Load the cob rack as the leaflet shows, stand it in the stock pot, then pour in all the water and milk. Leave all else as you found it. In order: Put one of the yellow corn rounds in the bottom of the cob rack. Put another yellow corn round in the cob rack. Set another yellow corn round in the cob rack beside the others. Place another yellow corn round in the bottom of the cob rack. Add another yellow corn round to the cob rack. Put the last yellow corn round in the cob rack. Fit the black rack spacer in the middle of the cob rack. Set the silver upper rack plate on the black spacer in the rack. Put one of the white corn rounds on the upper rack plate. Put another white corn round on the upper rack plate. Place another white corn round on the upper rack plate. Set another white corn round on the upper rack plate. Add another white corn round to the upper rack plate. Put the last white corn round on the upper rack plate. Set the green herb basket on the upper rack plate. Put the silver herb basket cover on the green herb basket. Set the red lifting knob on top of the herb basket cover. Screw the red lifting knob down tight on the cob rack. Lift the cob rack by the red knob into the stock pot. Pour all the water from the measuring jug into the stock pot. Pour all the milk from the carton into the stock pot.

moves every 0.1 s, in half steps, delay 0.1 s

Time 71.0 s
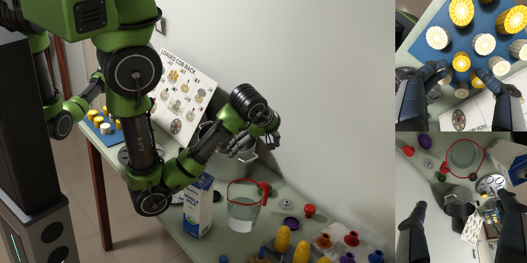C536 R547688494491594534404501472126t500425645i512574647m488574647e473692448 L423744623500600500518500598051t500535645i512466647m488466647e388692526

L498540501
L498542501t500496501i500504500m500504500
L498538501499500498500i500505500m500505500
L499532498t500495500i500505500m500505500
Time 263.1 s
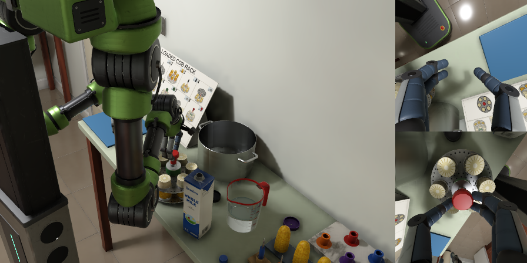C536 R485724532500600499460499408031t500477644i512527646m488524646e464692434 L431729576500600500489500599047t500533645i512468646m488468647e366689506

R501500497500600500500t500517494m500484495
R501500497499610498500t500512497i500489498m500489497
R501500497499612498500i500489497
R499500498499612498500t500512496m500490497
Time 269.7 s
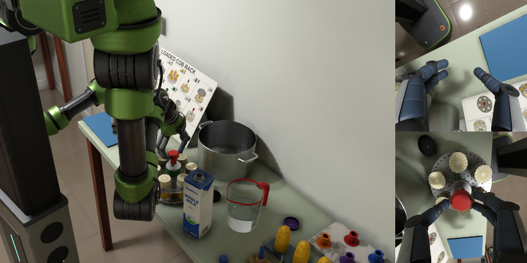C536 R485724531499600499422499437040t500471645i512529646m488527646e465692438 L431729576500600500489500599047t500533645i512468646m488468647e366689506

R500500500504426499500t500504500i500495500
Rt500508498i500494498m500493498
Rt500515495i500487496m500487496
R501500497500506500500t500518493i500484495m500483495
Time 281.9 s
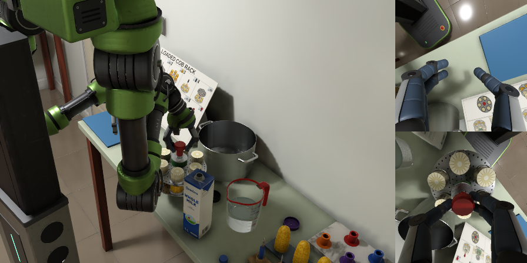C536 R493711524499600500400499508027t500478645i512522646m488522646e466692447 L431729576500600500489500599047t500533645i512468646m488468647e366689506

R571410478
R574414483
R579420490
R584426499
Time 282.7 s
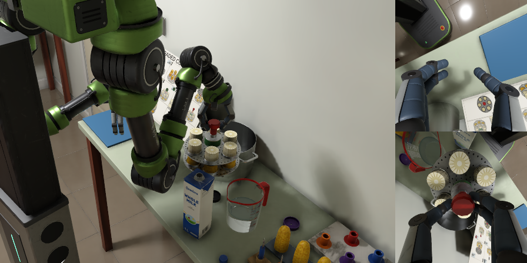C536 R521688523499600500400499508027t500478645i512522646m488522646e475690465 L431729576500600500489500599047t500533645i512468646m488468647e366689506

R569484575
R558492585
R542500596
R530502602
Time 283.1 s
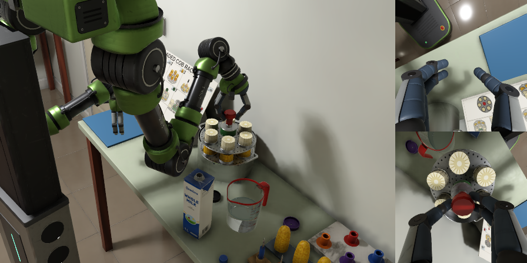C536 R533687536499600499400499508027t500478645i512522646m488522646e483685477 L431729576500600500489500599047t500533645i512468646m488468647e366689506

R516502606
R508502606
R499498599
R492496590
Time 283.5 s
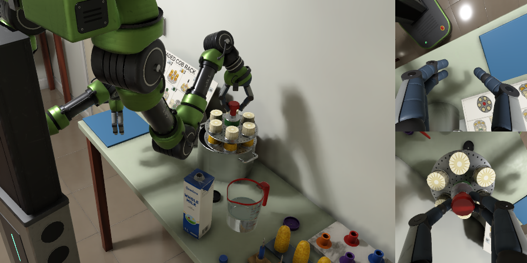C536 R537689554499600499400499508027t500478645i512522646m488522646e487679488 L431729576500600500489500599047t500533645i512468646m488468647e366689506

R490492570
R491490551
R492490528
hold
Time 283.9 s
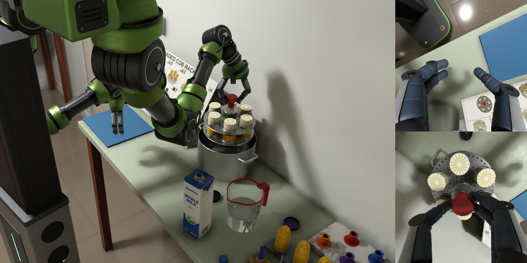C536 R536690566499600499400500508027t500478645i512522646m488521646e488673497 L431729576500600500489500599047t500533645i512468646m488468647e366689506

hold
hold
hold
hold
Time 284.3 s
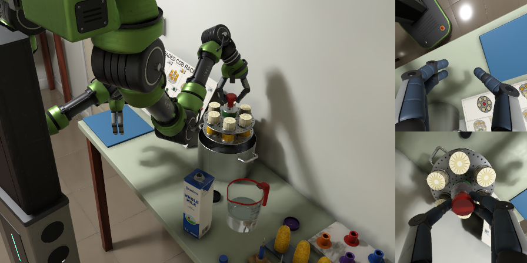C536 R536690567500600500400500508026t500478645i512522646m488522646e488673498 L431729576500600500489500599047t500533645i512468646m488468647e366689506

R497488497
hold
R498486494
hold
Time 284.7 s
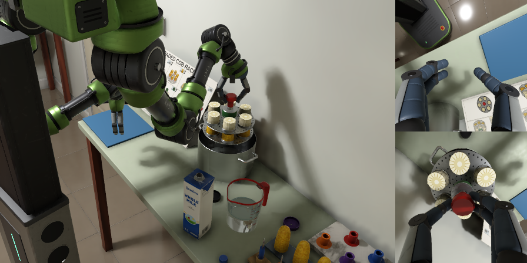C536 R536690567500600500400500508026t500478645i512522646m488521646e488673498 L431729576500600500489500599047t500533645i512468646m488468647e366689506

hold
hold
hold
R497502499
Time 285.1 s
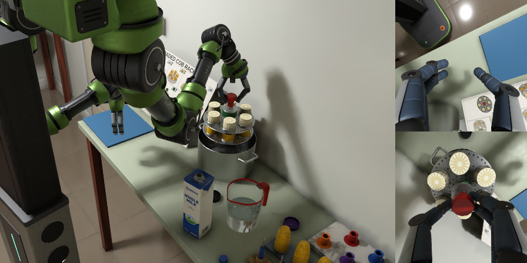C536 R536689567500600500400500508026t500478645i512522646m488521646e488673498 L431729576500600500489500599047t500533645i512468646m488468647e366689506

R497518499
R497542497
R497558497
R499572496
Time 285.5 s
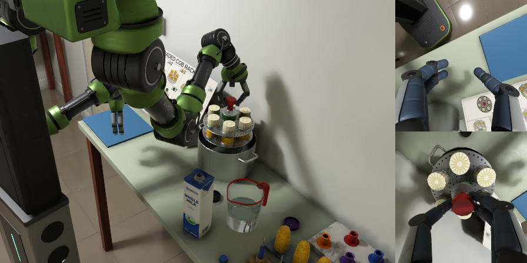C536 R536695567500600500400500508026t500478645i512522646m488521646e487674496 L431729576500600500489500599047t500533645i512468646m488468647e366689506

R499578498
R499582498
R499582496
R497574497
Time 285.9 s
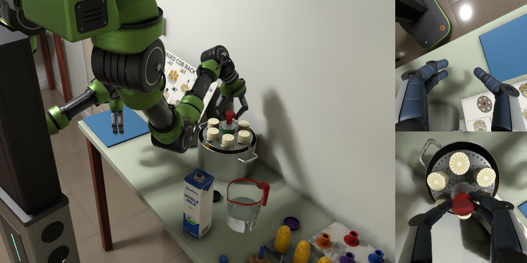C536 R536710567499600499400500508026t500478645i512522646m488521646e486677493 L431729576500600500489500599047t500533645i512468646m488468647e366689506

R497564497
R497546499
R499532498
R499522498
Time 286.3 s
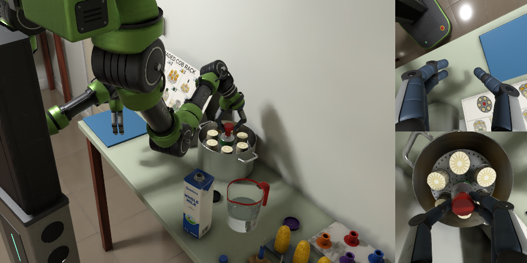C536 R536722567499600499400499508026t500478645i512522646m488521646e485679490 L431729576500600500489500599047t500533645i512468646m488468647e366689506

R499524496t500517494i500486496m500486496
R497514497t500506498i500495499m500495499
Rt500499500i500501500m500501500
Rt500497500i500502500m500502500
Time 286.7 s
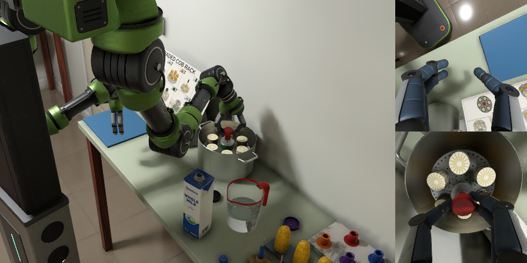C536 R536727567500600500400500508028t500478645i512523647m488522647e484679489 L431729576500600500489500599047t500533645i512468646m488468647e366689506

Rt500497500i500503500m500503500
Rt500497500i500504500m500504500
R499500496t500487500i500513499m500513499
Ri500511500m500512500
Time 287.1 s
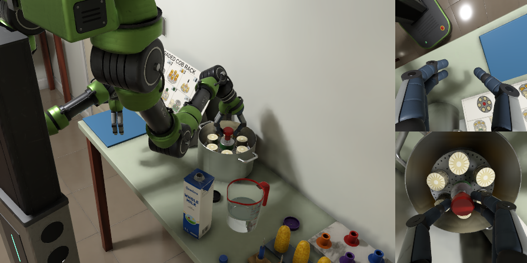C536 R536726567500600500400500508037t500473645i512527647m488526647e485679490 L431729576500600500489500599047t500533645i512468646m488468647e366689506

hold
Rm500503500
R499496498t500499501
R499484498
R499468498
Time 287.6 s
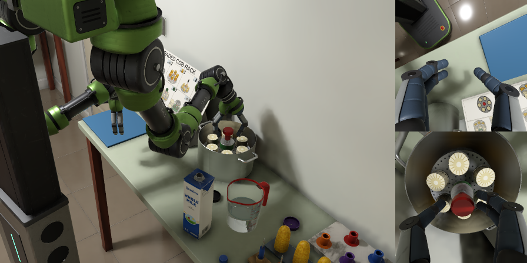C536 R536727567499600500400499508057t500462645i512536647m488537647e485679489 L431729576500600500489500599047t500533645i512468646m488468647e366689506

R499448498
R499434498
R499436498
R499446498
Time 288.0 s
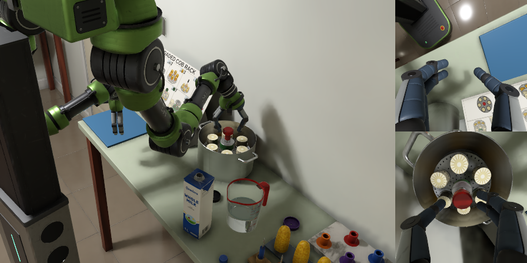C536 R536720567500600500400500508058t500462646i512536647m488537646e485678490 L431729576500600500489500599047t500533645i512468646m488468647e366689506

R499468498
R499484498
hold
hold
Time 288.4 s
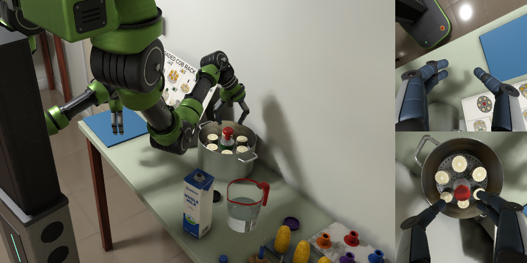C536 R536713567500600500400500508058t500462646i512536647m488537646e485677491 L431729576500600500489500599047t500533645i512468646m488468647e366689506

hold
hold
hold
R499500498
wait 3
R516490483501506502500 L515484500498504494500t500504500i500495500m500496500
R535480464499516504500 L532468503496508489500t500513500i500487500m500488500
R561468439498528507500 L558440505496514480500t500520500i500480500m500480500
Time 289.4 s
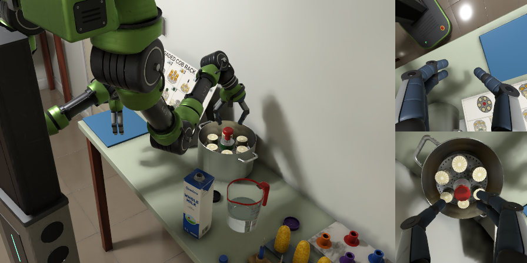C536 R536713567499600500400499509057t500462646i512536647m488537646e486677491 L432728576501600500489500599049t500534645i512468646m488467647e366689506

R578458421499536509500 L577422505496520474500t500525500i500475500m500475500
R588450406499542511500 L585404505497526471500t500525500i500475500m500473499
R588448397501542510500 L587396502497528470500t500520501i500477500m500481500
R584448392503540510500 L579390498499530469500t500512500m500489500
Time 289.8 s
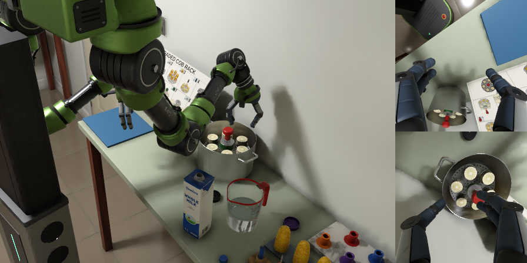C536 R548707555494600500404495527057t500462646i512536647m488537646e492677490 L443717577514599497500503600103t500561646i512440647m488440647e372691510

R576448388505538509500 L572390496501532470500t500507499m500493499
R571450386508534506500 L555406494503528476500
R566450381511530503500 L538428494503522482500
R563454378514526498500 L520458496503512489500m500499500
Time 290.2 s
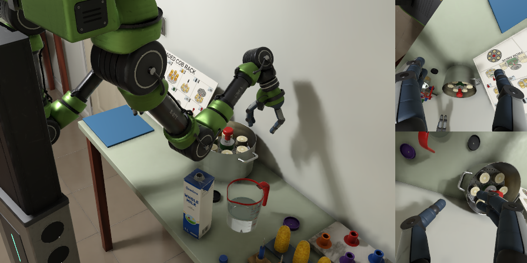C536 R562698537489599505413488548058t500462646i512536647m488537646e500676484 L457699577529595493518501598126t500574646i512426647m488427647e381692517

R557454373515520493500
R550454371517516486500 L501494497
R541452370519510480500
R532450368518504471500
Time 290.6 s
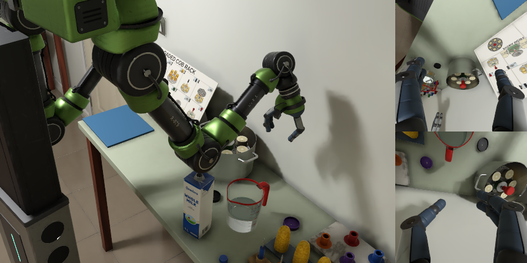C536 R573690517493599515420485558058t500462646i512536647m488537646e504679474 L460693577533594493524499597126t500575645i512426647m488426646e383692519

R522448374518496463500
R512450396513494462500
R503458424509492468500
R499474456504496480500
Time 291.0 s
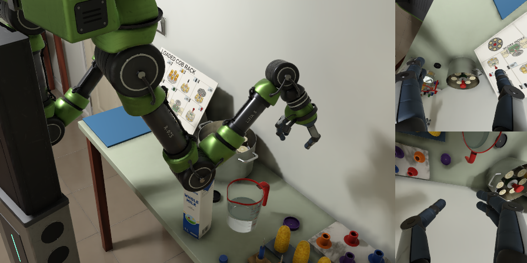C536 R578682496512596526418494557058t500462646i512536647m488537646e499684462 L460693577533594493523499597126t500575645i512426647m488426646e383692519

hold
hold
R498498501
hold
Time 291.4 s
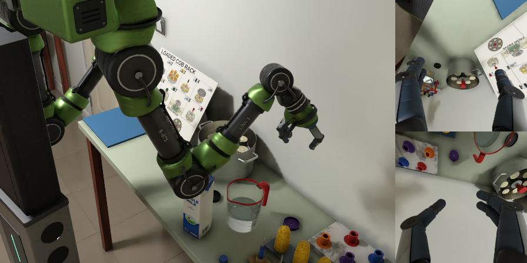C536 R579679490519594529417500555058t500462646i512536647m488537646e496686459 L460693577533594493523499597126t500575645i512426647m488426646e383692519

hold
hold
hold
L496498499
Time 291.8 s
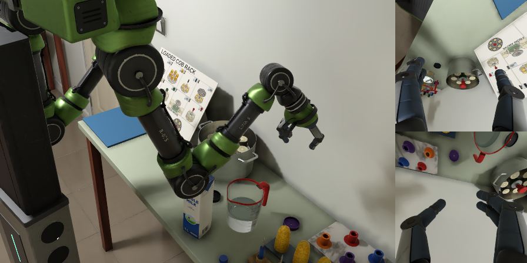C536 R579679490519594529417500556058t500462646i512536647m488537646e496686459 L460693577533594493523499597126t500575645i512426647m488426646e383692519

hold
hold
L496500499
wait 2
B499496500
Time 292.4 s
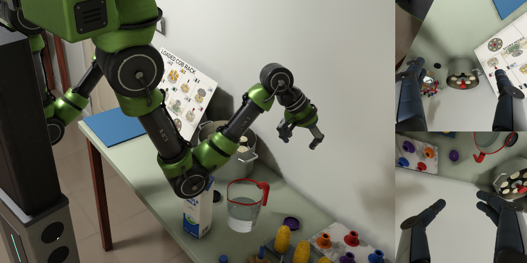C536 R579679490519594528417500556058t500462646i512536647m488537646e496686459 L459693577533594493523499597126t500575645i512426647m488426646e383692519

B497485500
B495470500
B493457500
B492452499
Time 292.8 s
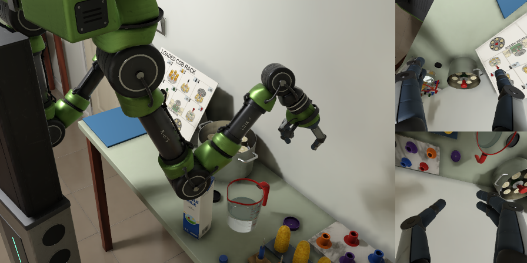C536 R580678488520594528417501556058t500462646i512536647m488537646e500686454 L461694574534594492523500597126t500575645i512426647m488426646e386692514

L508496487 B492456499
B494468499
B497485500
L484504517497500499500
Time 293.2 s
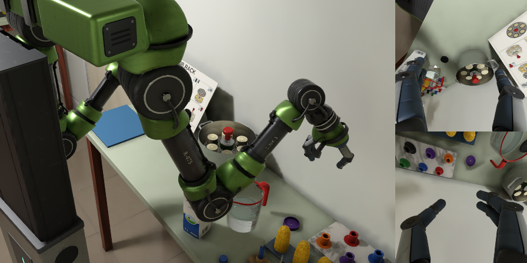C536 R594679469519594529417499556058t500462646i512536647m488537646e510686440 L475693555533594493524499597126t500575645i512426647m488426646e397692500

hold
hold
R502500493
hold
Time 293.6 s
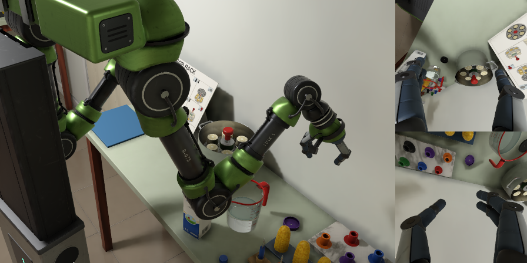C536 R591678473520594528417501556058t500462646i512536647m488537646e510686440 L472694559534594492523500597126t500575645i512426647m488426646e397692500

hold
hold
hold
hold
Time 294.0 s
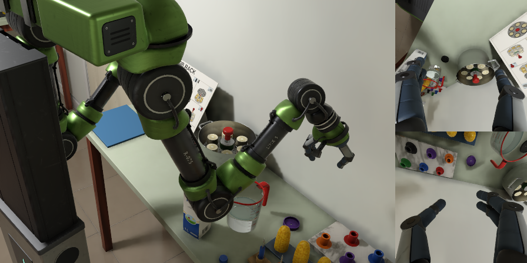C536 R593679470519594529417500556058t500462646i512536647m488537646e511686439 L474693556533594493524499597126t500575645i512426647m488426646e397692500

hold
hold
hold
hold
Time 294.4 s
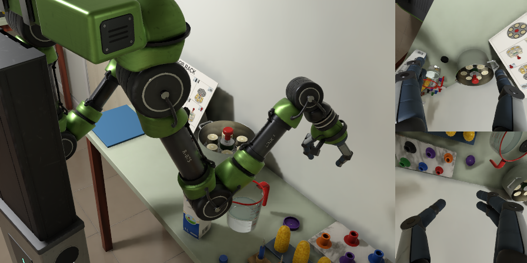C536 R592678471519594528417500556058t500462646i512536647m488537646e511686439 L473694558533594492524500597126t500575645i512426647m488426646e397692500

hold
hold
R496498501
hold
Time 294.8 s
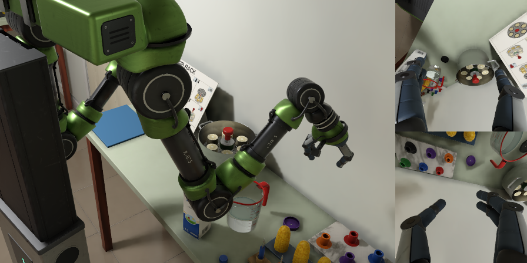C536 R593678471519594529417500556058t500462646i512536647m488537646e511686439 L474693557533594492524499597126t500575645i512426647m488426646e397692500

R496500501 L498502501
R497508499e500510500 L497510499e501510502
R497522499e500524500 L497522499e501524502
R497540499e500540500 L497540499e500540500
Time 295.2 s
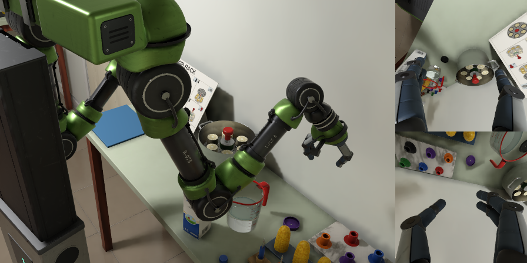C536 R593679471519594528417500556058t500462646i512536647m488537646e510686439 L474694557533594492524499597126t500575645i512426647m488426646e397692499

R497554499e497550499 L497554499e497548499
R497562499e493556498 L497564499e494552495
R497560499e496554499 L497560499e497554497
R497554499e500554500 L497554499e500554500
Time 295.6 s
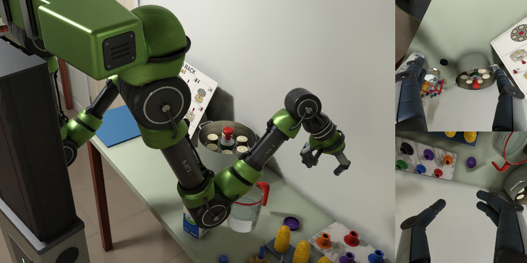C536 R593687471519594528417500556058t500462646i512536647m488537646e510694439 L474702557533594492524500597126t500575645i512426647m488426646e397700499

R497552499e500554500 L497554499e500554500
R497552499e500554500 L497554499e501554502
R497552499e500554500 L498552501e503554501
R497550499e503552501 L498550501e503554503
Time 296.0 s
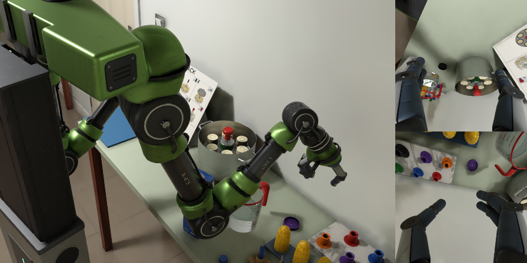C536 R593697471519594528417500556058t500462646i512536647m488537646e509703439 L474712557533594492524499597126t500575645i512426647m488426646e396709499

R497548499e503552501 L498548501e503554503
R497550499e503552501 L497550499e503552501
R497550499e501552502 L497550499e501552502
R497548499e503550501 L497548499e503552501
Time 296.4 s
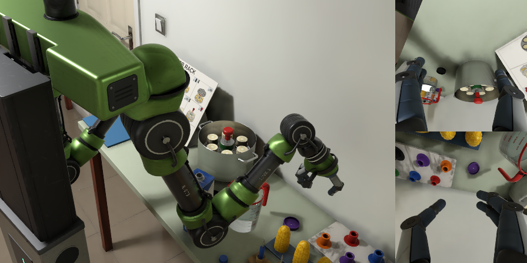C536 R593706471519594528417500556058t500462646i512536647m488537646e510712439 L474721557533594492524500597126t500575645i512426647m488426646e397718499

R498538501e509548503 L497540499e508552506
R498522501e510534505 L497524499e508538506
hold
hold
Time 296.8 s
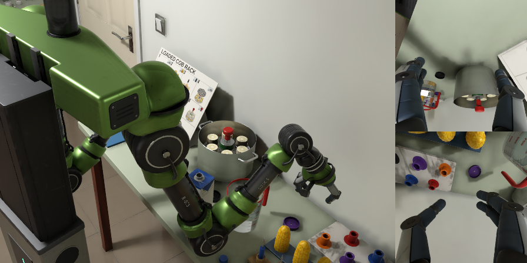C536 R593713471519594528417500556058t500462646i512536647m488537646e510720439 L474728557533594492524500597126t500575645i512426647m488426646e397727499

R497500499
hold
hold
L499498498499500498500
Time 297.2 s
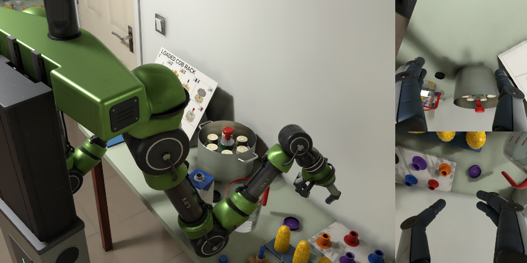C536 R593713471519594528417500556058t500462646i512536647m488537646e511721439 L474728557533594492524499597126t500575645i512426647m488426646e397727500

L508484487491504492500
L518468471483510484500
R497498499 L541452450473522473500
L563448432468534466500
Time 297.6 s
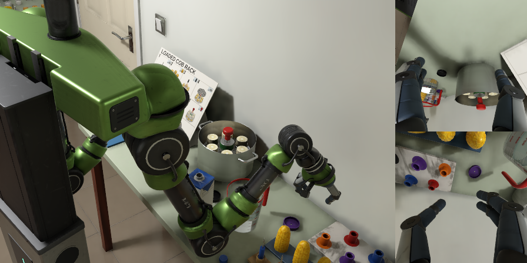C536 R593713471519594528417500556058t500462646i512536647m488537646e511721439 L475726555537592488526502597126t500575645i512426647m488426646e398727500

L585456423469544459500
L598470419472546458500
L608488416474544458500
L612502415476540457500
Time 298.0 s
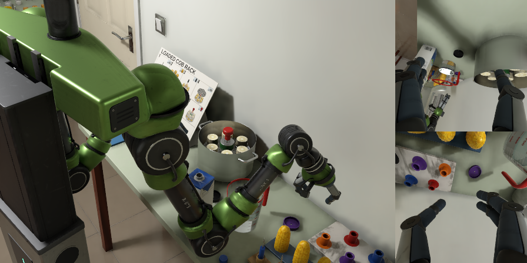C536 R593713471519594528417500556058t500462646i512536647m488537646e511721439 L488719543549579463548511587126t500575645i512426647m488426647e402727504

L609516414478534457500
L607528414479528458500
L601542412479520460500
L596554412479514465500
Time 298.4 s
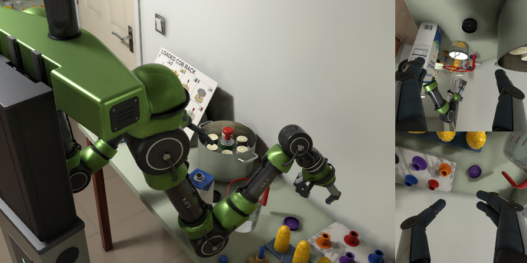C536 R593713471519594528417500556058t500462646i512536647m488537646e511721439 L508720528556560443568507573126t500575645i512426647m488426647e403727504

L586570413479508467500
L576576416481502472500
L555574428485498478500
L538562446489496485500
